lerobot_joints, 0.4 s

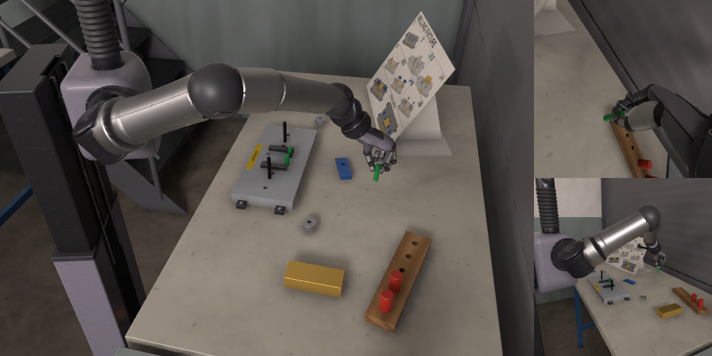R joints 124 23 42 86 87 43 -109, 622 -92 1036, 1 0 -100, 99 -10 1, 3, tips 13 33 105, 20 47 105, 6 50 106, -8 36 47. Torso joints 825. Base. Camera 386 -980 1700, -1 79 -61, 100 -2 -4
{"j1.pos": 123.6, "j2.pos": 23.3, "j3.pos": 41.7, "j4.pos": 86.2, "j5.pos": 87.0, "j6.pos": 43.3, "j7.pos": -108.9, "grip.pos": 3, "thumb_x.pos": 13.1, "thumb_y.pos": 32.8, "thumb_z.pos": 104.7, "index_x.pos": 20.5, "index_y.pos": 46.8, "index_z.pos": 105.2, "middle_x.pos": 6.2, "middle_y.pos": 49.6, "middle_z.pos": 106.0, "ring_x.pos": -8.3, "ring_y.pos": 36.0, "ring_z.pos": 46.8, "t1.pos": 824.6, "forward.pos": 0.0, "left.pos": 0.0, "turn_left.pos": 0.0}

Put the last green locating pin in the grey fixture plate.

{"j1.pos": 129.7, "j2.pos": 13.8, "j3.pos": 46.4, "j4.pos": 97.4, "j5.pos": 86.4, "j6.pos": 50.4, "j7.pos": -91.2, "grip.pos": 1, "thumb_x.pos": 13.1, "thumb_y.pos": 46.8, "thumb_z.pos": 99.7, "index_x.pos": 18.4, "index_y.pos": 41.2, "index_z.pos": 103.2, "middle_x.pos": 4.5, "middle_y.pos": 39.2, "middle_z.pos": 101.4, "ring_x.pos": -8.3, "ring_y.pos": 35.6, "ring_z.pos": 47.1, "t1.pos": 824.6, "forward.pos": -0.2, "left.pos": 0.1, "turn_left.pos": 0.0}
